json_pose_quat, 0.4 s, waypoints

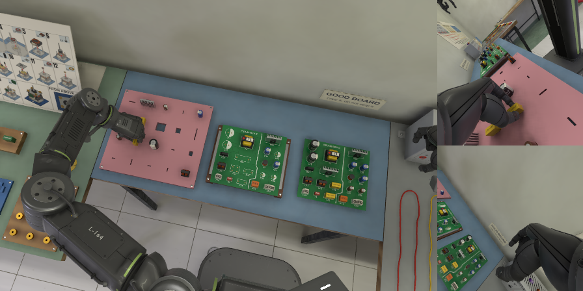R 440 -199 356, 0 0 -100, 97 26 0, 29, tips 13 10 104, 12 68 105, 6 37 63, -8 34 56, -18 32 50. L 439 464 34, 0 0 -100, -1 100 0, 1, tips 13 -28 104, 13 -48 106, 5 -36 58, -8 -34 53, -17 -33 48. Base. Camera 152 145 1009, 31 7 -95, 22 -98 0
{"right": {"position": [0.440, -0.199, 0.356], "rotation": [0.001, 0.610, 0.793, 0.000], "gripper": 0.029, "thumb": [0.013, 0.010, 0.104], "index": [0.012, 0.068, 0.105], "middle": [0.006, 0.037, 0.063], "ring": [-0.008, 0.034, 0.056], "little": [-0.018, 0.032, 0.050]}, "left": {"position": [0.439, 0.464, 0.034], "rotation": [0.001, 0.007, -1.000, 0.000], "gripper": 0.001, "thumb": [0.013, -0.028, 0.104], "index": [0.013, -0.048, 0.106], "middle": [0.005, -0.036, 0.058], "ring": [-0.008, -0.034, 0.053], "little": [-0.017, -0.033, 0.048]}, "base": [0.000, 0.000, 0.000]}

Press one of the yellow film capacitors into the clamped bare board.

{"right": {"position": [0.439, -0.199, 0.356], "gripper": 0.030, "middle": [0.006, 0.037, 0.062], "ring": [-0.008, 0.034, 0.055], "little": [-0.018, 0.033, 0.050]}, "left": {"position": [0.426, 0.391, 0.077], "rotation": [0.003, 0.178, -0.984, -0.001], "thumb": [0.014, -0.039, 0.101], "index": [0.015, -0.036, 0.101], "middle": [0.005, -0.036, 0.054], "ring": [-0.008, -0.034, 0.050], "little": [-0.017, -0.033, 0.045]}}
